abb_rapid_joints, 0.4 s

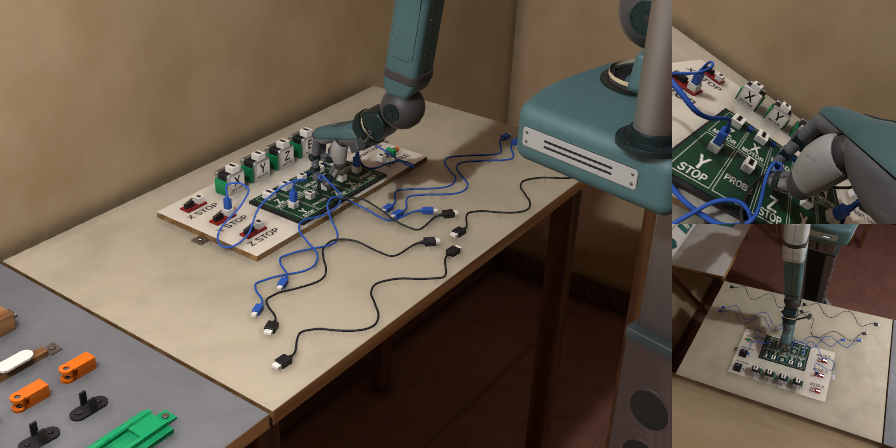R joints -13 66 106 -43 9, 616 145 53, 22 14 -97, 97 9 23, 0, tips 12 35 124, 17 56 126, 7 45 63. Torso joints 836. Base. Camera -654 1175 867, 67 -56 -49, -65 -76 -1
MoveAbsJ [-12.6,66.3,105.6,-42.7,8.6], vmax, fine, tool0;
g_MoveTo 0.4;
Set_thumb [12.0,34.9,124.2];
Set_index [17.3,55.8,125.6];
Set_middle [6.8,44.6,63.1];
Set_torso [836.3];
Set_base [0.0,0.0,0.0];

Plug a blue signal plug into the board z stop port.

MoveAbsJ [-12.3,66.5,105.7,-43.0,8.5], vmax, fine, tool0;
g_MoveTo 0.0;
Set_thumb [17.2,50.7,119.3];
Set_index [18.4,42.0,120.3];
Set_middle [6.7,44.1,63.7];
Set_base [0.1,0.0,0.0];
